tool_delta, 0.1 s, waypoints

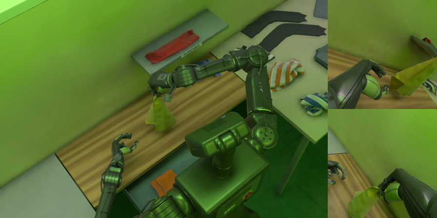R -98 1310 945, -14 99 9, -86 -16 49, 0, tips 14 36 125, 24 46 124, 8 49 127, -10 43 56, -22 41 51. L -211 1498 832, 69 33 65, 68 0 -73, 29, tips 15 -27 123, 23 -71 125, 6 -72 125, -10 -40 65, -21 -39 59. Base. Camera 2433, -4 83 55, 100 5 0

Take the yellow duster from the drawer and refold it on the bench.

R500499499t503520493i498495498m497490495r500500500l500500500 L500495522489501504506t500506501i500499500m500499500r500500501l500500501 B500500500
